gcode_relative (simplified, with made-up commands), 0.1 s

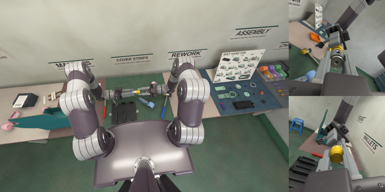R 382 -18 266, 0 100 0, 83 0 56, 28. L 382 31 265, 0 -100 0, -90 0 44, 28. Base. Camera 8 -8 903, 47 -6 -88, -12 -99 0

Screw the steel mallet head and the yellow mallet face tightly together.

T1 G91 G1 X-0.7 Y-0.7 Z0.2 A-0.1 B12.0 C0.1 S0.0
T2 G91 G1 X0.4 Y0.1 Z0.1 A-0.2 B-12.1 C0.1 S0.0
